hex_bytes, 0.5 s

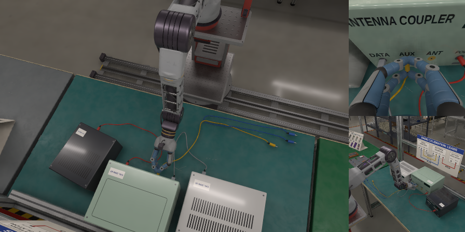R -123 1021 208, -27 53 -80, -95 0 32, 0, tips 18 -3 146, 18 6 148, -18 9 147, -18 -6 147. Base. Camera 1092, -5 91 41, 100 6 0

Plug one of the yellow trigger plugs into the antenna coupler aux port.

84C803866800800800FFF800800800800800800800800800800800800800800800
